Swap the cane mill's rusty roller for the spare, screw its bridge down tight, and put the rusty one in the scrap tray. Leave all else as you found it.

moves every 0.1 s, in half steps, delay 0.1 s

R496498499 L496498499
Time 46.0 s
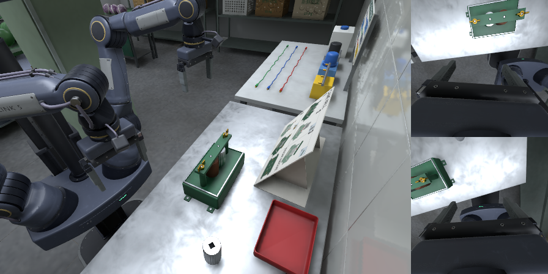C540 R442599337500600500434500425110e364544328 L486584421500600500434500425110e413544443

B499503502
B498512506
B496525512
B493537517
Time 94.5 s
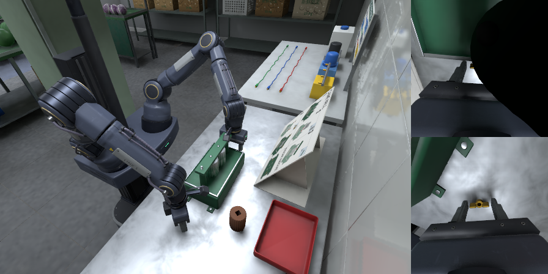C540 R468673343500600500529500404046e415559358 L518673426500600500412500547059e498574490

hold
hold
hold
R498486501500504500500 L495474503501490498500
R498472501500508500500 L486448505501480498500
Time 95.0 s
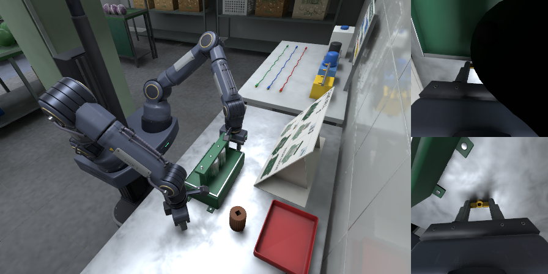C540 R469673343500600500529500404043e415559358 L518673426500600500412500547043e498574490

R499454502500514500500 L467430514500472500500
R499444502500518500500 L448432524499466502500
R501436504500520500500 L432440532500464500500
R502434507500520500500 L422454535500464500500e446452533
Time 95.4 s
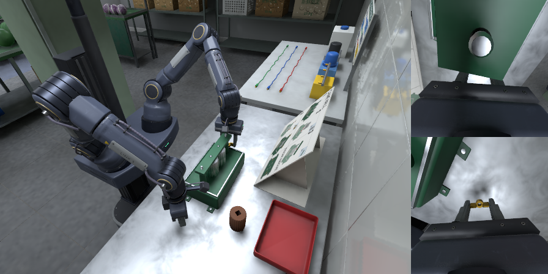C540 R469665343500600500520500402043e411556360 L512661428500600500404500529043e490565494

R504432507500520500500 L416462538500464500500e443456535
R506430510500520500500 L413468539499462502500e437458533
R509432515500520500500 L414468537499462502500
R512432518500520500500 L414466535501462502500
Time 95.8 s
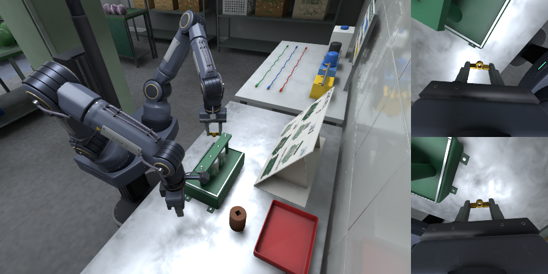C540 R470651345500600500505500400043e405551364 L496653435501600500400501504043e477555501

R515436523500520500500 L420460528501464502500
R518440527500520500500 L431454517500464500500
R522446535500520500500 L462448496500464500500
R527452540500520500500 L493446473499462502500
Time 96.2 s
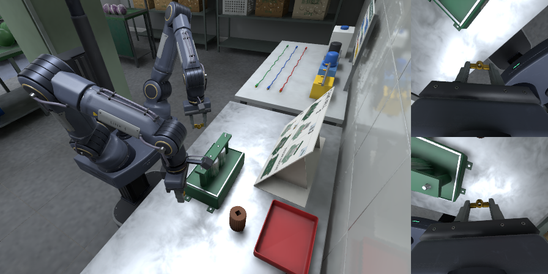C540 R473638349500600500491500400043e403549368 L479645441501600500403501477043e461548507

R531460546500520500500 L527448453499462502500
R531470546500520500500 L548456442500464500500
R529474545500520500500 L562464438500464500500
R528478543500520500500 L566468439500464500500
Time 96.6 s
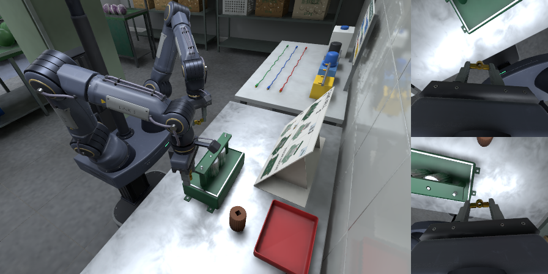C540 R479630358500600500476500403043e405548372 L483634433500600500413500452043e464548503

R525482540500520500500 L568470439500464500500
R521488537500520500500 L566470439499464498500
R519498530500520500500 L563474442499464498500
R514508524500518500500 L555482448501464498500
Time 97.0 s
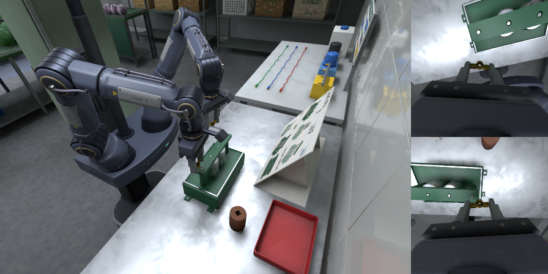C540 R485626366500600500462500407043e409548375 L497628420500600500428500430043e474552492

R510512517501514498500 L546498460500462500500
R504514509501510498500 L532514471498466499500e523520469
R499514504 L516518486499478498500e517516484
R498510501 L503518495e510508492
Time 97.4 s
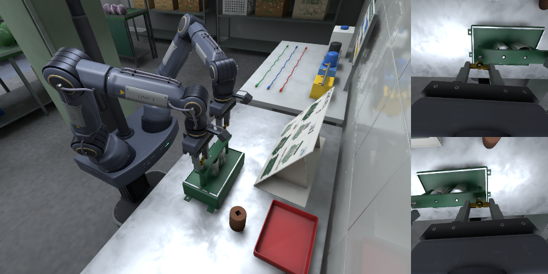C540 R487628370500600500453500412043e411549376 L507628411500600500449500414043e479556483

L498510499500498500500
R498500499
hold
hold
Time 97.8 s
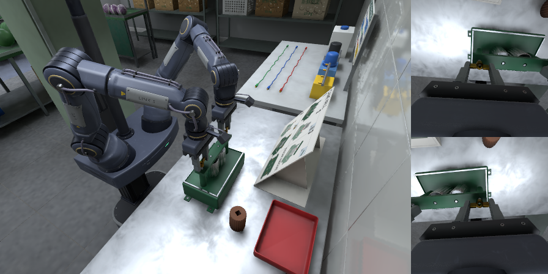C540 R487630370500600500452500412043e412549376 L508630410500600500452500412043e481557482

R498500501 L499500502
R499504502 L499502502
R500504500 L499504502
R498504499 L500504500
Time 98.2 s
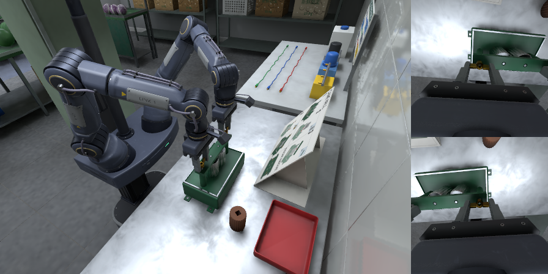C540 R487631370500600500452500412043e412549376 L508631410500600500452500412043e481557482

R498502499 L500504500
R498504501 L498504501
R498504501 L498504501
R498504501
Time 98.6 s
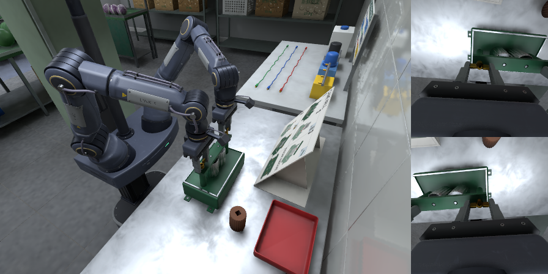C540 R487632370500600500452500412043e412549376 L508632410500600500452500412043e481558482

L499502502
hold
hold
R499500502500500500513 L498500501500500500513
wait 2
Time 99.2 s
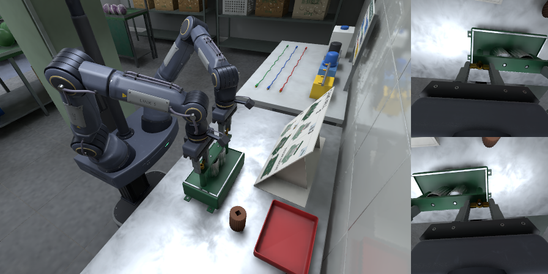C540 R487632370500600500452500412043e413549376 L508632410500600500452500412043e481558482

hold
hold
hold
R491494502 L494494500
R478490506 L484490504
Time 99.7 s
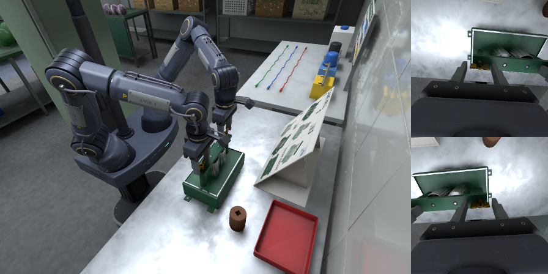C540 R487632370500600500452500412056e413549376 L508632410500600500452500412056e481558482

R470488502 L477488500
R470488494 L475488493
R492492481 L493492480
R526496472 L524496471
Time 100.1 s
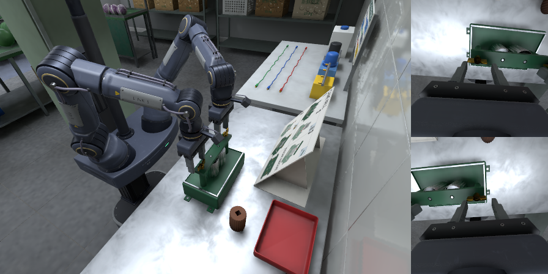C540 R483630370500600500452500412056e408547376 L505631410500600500452500412056e479556483

R541500461 L539500463
R531500452 L531500454
R502500455 L504500455
R474498466 L474498466
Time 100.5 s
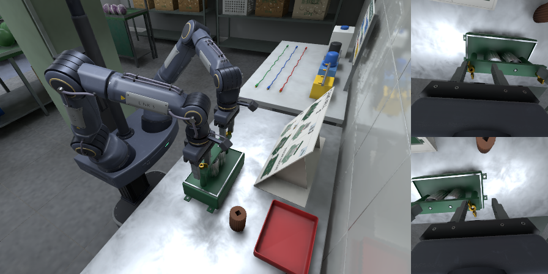C540 R488630362500600500452500412056e413550374 L510630403499600500452500412056e483560475

R455498482 L455498484
R445498504 L443498504
R451498528 L450498526
R465498545 L465498545
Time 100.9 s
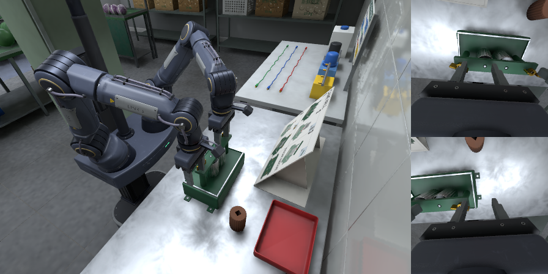C540 R482630358501600500452500412056e407548373 L504630399500600500452500412056e481559473

R493498550 L494500548
R523500539 L523500539500500500500
R542500521 L542500520
R552500499 L554500498
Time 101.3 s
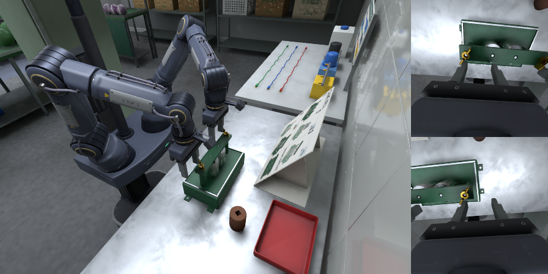C540 R479630366500600499452500412055e405547375 L501630406500600500451500413055e479556480

R547500477 L548500475
R532500459 L534500459e523528459
R502500455 L501500457e514522462
R474498464 L474498466
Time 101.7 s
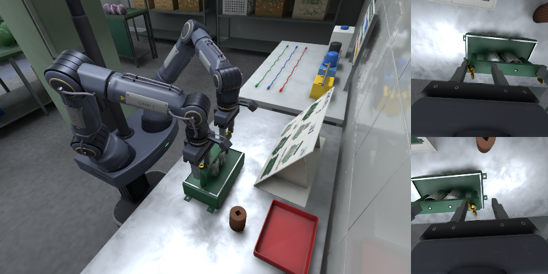C540 R488630363500600500452500412056e413550374 L510631403500600500452500412056e483560475

R455498482 L453498483
R445498504 L443498504
R452500526 L450498526
R467498545 L464498542
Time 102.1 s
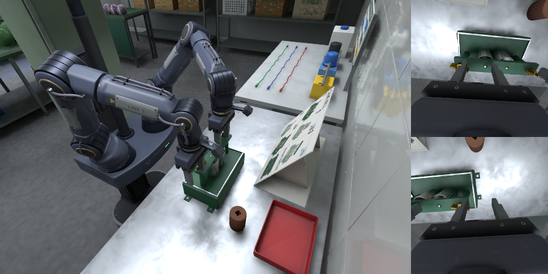C540 R482631358500600500452500412056e407549373 L504631399500600500452500413056e481560473

R494498548 L494498546
R523500539 L525500540
R542500521 L542500520
R554500500 L554500500
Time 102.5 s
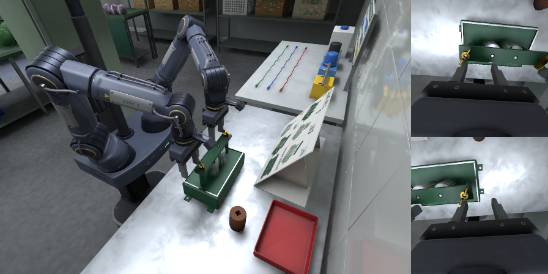C540 R479630366500600499452500412055e405547375 L501631406500600499451500413055e479556480

R547500477 L548500475
R532500459 L534500459
R501500457 L501500457
R474498464 L472498466
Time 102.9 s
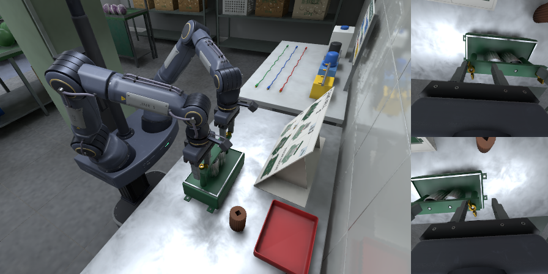C540 R488631363500600500452500412056e414550374 L511631403500600500452500412056e483560475

R455498482 L455498482
R443498504 L443498504
R450498526 L450498526
R463498544 L465498545e489482541
